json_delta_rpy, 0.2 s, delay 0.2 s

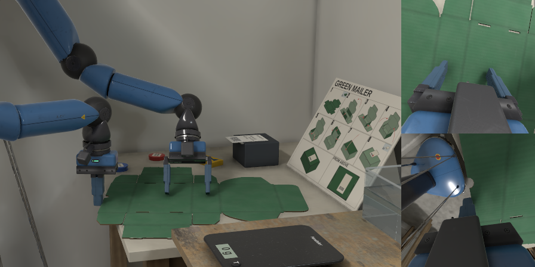R 308 -39 861, -1 0 -100, 99 -12 -1, 0. L 534 -8 870, -6 -50 -86, -99 11 0, 94. Base. Camera 398 -1513 1379, 11 97 -23, 99 -11 0

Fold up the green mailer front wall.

{"right": {"position": {"x": 3.8, "y": -0.1, "z": 13.9}, "grip": 0.01}, "left": {"grip": 1.00}}
